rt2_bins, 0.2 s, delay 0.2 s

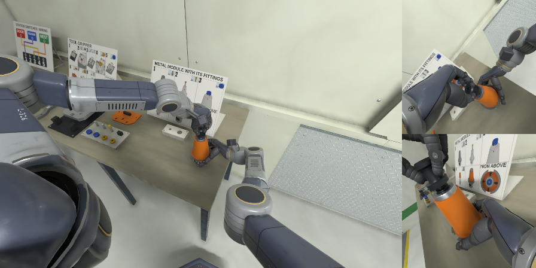R 520 209 66, -43 73 -53, 87 50 -3, 88, tips 16 -6 124, 21 99 124, 6 95 126, -12 91 122, -28 93 108. L 522 207 217, 0 1 -100, -94 35 0, 12, tips 15 -32 124, 25 -59 126, 5 -59 125, -10 -43 56, -22 -42 50. Base. Head 23 48. Camera 105 32 699, 62 26 -74, 39 -92 0

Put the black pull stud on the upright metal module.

0 128 128 128 128 128 128 61 128 128 128 128 128 128 128 128 128 128 128 128 128 128 128 128 128 128 128 129 77 255 128 128 128 128 128 128 128 128 128 128 128 128 128 128 128 128 128 128 128 128
